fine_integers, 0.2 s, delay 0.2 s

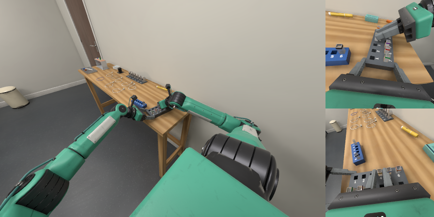R 547 -507 51, 79 -16 -60, -19 -98 1, 19. L 551 -405 20, -16 -84 -53, -98 19 1, 80. Camera 113 -66 503, 53 -57 -62, -73 -68 0
54694,-50685,5135,27160,-2573,13623,1872,55150,-40495,1971,14272,-17184,7896,7957

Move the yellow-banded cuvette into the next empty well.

55395,-50787,4596,27159,-2562,13655,1872,55147,-40487,1938,14271,-17139,7899,6971
